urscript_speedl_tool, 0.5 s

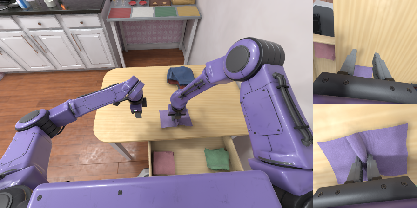R 112 709 346, 0 100 0, 100 0 5, 16. L -93 605 327, 0 100 1, -5 -1 100, 41. Base. Head -3 58. Camera 1523, 0 85 53, 100 0 0

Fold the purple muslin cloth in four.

speedl(in_tool([0.000, 0.000, 0.000, 0.01, 0.01, 0.02]), a=5) # right
rq_move(234) # right
speedl(in_tool([0.000, 0.000, 0.000, 0.00, 0.00, 0.00]), a=5) # left
rq_move(145) # left
set_base([0.000, 0.000, 0.000])
set_head([0.00, 0.00])
